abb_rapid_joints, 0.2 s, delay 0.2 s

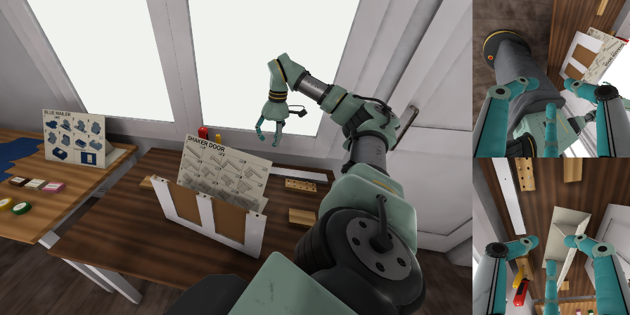R joints 99 86 -81 91 -141 138 49, 366 -582 327, 0 1 -100, 10 99 1, 46, tips 0 -31 147, 27 15 146, -27 16 146. L joints 111 69 -78 107 -83 111 -14, 386 262 472, 0 -57 -82, 88 -38 27, 46, tips 0 31 146, 27 -15 146, -27 -16 146. Torso joints 419. Base. Head -48 38. Camera 82 -65 687, 52 -59 -62, -74 -67 0
T_ROB_R: MoveAbsJ [99.3,85.6,-81.1,90.8,-141.1,138.0,48.8], vmax, fine, tool0;
T_ROB_R: g_MoveTo 45.9;
T_ROB_R: Set_thumb [0.0,-30.8,146.6];
T_ROB_R: Set_index [27.0,15.5,146.4];
T_ROB_R: Set_middle [-26.7,15.6,146.5];
T_ROB_L: MoveAbsJ [111.4,68.5,-77.7,107.2,-83.4,111.4,-13.7], vmax, fine, tool0;
T_ROB_L: g_MoveTo 45.9;
T_ROB_L: Set_thumb [0.0,31.0,146.4];
T_ROB_L: Set_index [26.7,-15.1,146.4];
T_ROB_L: Set_middle [-27.0,-15.5,146.4];
Set_torso [418.9];
Set_base [0.0,0.0,0.0];
Set_head [-48.1,38.0];

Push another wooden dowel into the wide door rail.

T_ROB_R: MoveAbsJ [99.2,92.6,-79.6,72.5,-150.2,139.2,29.1], vmax, fine, tool0;
T_ROB_R: g_MoveTo 45.7;
T_ROB_R: Set_thumb [0.0,-30.9,146.5];
T_ROB_R: Set_index [26.4,15.8,146.3];
T_ROB_R: Set_middle [-26.7,15.8,146.4];
T_ROB_L: MoveAbsJ [111.4,68.5,-77.8,107.1,-83.5,111.4,-13.8], vmax, fine, tool0;
T_ROB_L: g_MoveTo 45.8;
T_ROB_L: Set_thumb [0.0,31.6,146.3];
T_ROB_L: Set_index [26.5,-15.1,146.4];
T_ROB_L: Set_middle [-26.6,-15.2,146.3];
Set_base [-0.1,0.0,0.0];
Set_head [-48.0,38.0];
